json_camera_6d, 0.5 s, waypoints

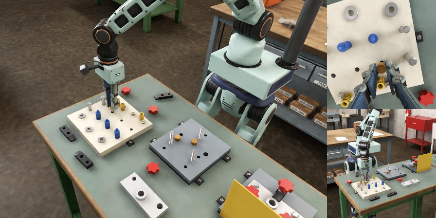R -192 -20 963, -7 76 65, -67 -52 54, 18. Base. Camera 1543, 7 -76 -65
{"arm": {"position": [-0.192, -0.020, 0.963], "rotation": [-0.742, 0.393, -0.542, -0.667, -0.516, 0.538], "gripper": 0.018}, "base": [0.000, 0.000, 0.000]}

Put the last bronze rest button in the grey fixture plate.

{"arm": {"position": [-0.123, -0.025, 0.903], "rotation": [-0.742, 0.395, -0.542, -0.667, -0.515, 0.538], "gripper": 0.000}, "base": [0.000, 0.000, 0.000]}
